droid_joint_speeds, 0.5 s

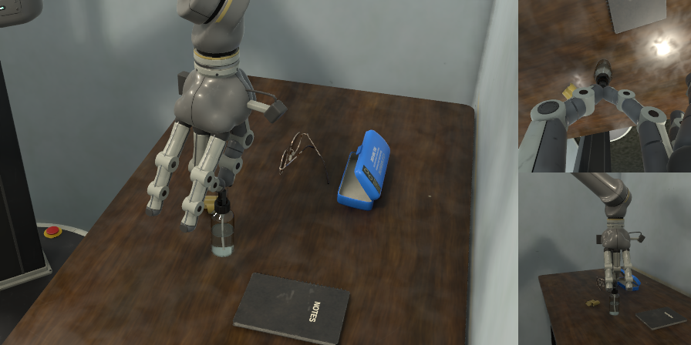R joints -58 55 -42 90 27 61 47, 590 295 872, 0 0 -100, 44 -90 0, 0, tips 0 -13 176, 30 111 168, 0 6 176, -30 111 167. Torso joints 780. Camera 1334 -64 1444, -72 41 -56, 49 87 1

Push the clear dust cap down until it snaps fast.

[-0.02, 0.04, -0.03, 0.00, 0.05, 0.00, -0.03, 1.00, 0.000, 0.045, -0.025, 0.000, -0.017, 0.010, 0.000, -0.067, -0.044, 0.000, -0.009, 0.006, 0.001]
